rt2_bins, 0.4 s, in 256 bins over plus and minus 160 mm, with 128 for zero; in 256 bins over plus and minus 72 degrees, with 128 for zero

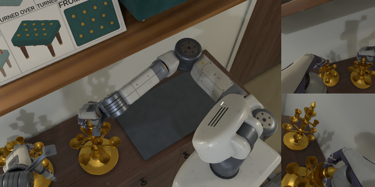R 513 134 295, 1 0 -100, 91 42 1, 18, tips 11 30 124, 25 61 125, 7 64 126, -10 43 56, -22 42 51. L 400 361 521, 0 -34 -94, -100 0 0, 96, tips 15 12 123, 21 -106 124, 4 -106 125, -13 -107 122, -28 -104 102. Base. Camera -28 391 1351, 41 -39 -83, -68 -73 1

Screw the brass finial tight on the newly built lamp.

0 128 128 128 128 128 120 247 129 128 127 128 127 127 128 128 128 128 128 128 128 128 128 128 128 128 128 128 128 0 128 128 128 128 128 128 128 128 128 128 128 128 128 128 128 128 128 128
